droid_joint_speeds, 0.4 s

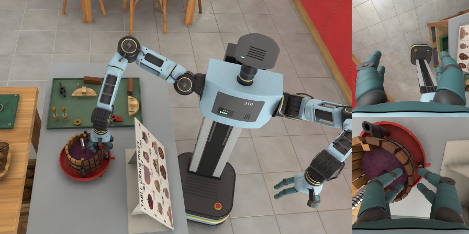R joints 37 113 -60 110 -84 63 77, 317 -546 136, 3 -8 -100, -26 96 -8, 29, tips 19 -23 131, 19 23 131, -19 22 131, -19 -23 131. L joints 141 37 -123 81 127 -98 125, 489 227 413, 0 0 -100, 0 -100 0, 112, tips 19 66 131, 19 -66 131, -19 -66 131, -19 66 131. Torso joints 736. Base. Camera 1073 -200 1453, -61 -3 -79, -19 97 11

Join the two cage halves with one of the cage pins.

[0.20, 0.42, 0.01, 0.02, 0.35, 0.27, -0.62, 0.71, 0.000, 0.000, 0.000, 0.000, 0.000, 0.000, 0.000, 0.000, 0.000, 0.000, 0.000, 0.000, 0.00, 0.00, 0.00, 0.00, 0.00, 0.00, 0.00, 0.00, 0.000, 0.000, 0.000, 0.000, 0.000, 0.000, 0.000, 0.000, 0.000, 0.000, 0.000, 0.000, 0.000, 0.000, 0.000, 0.000]
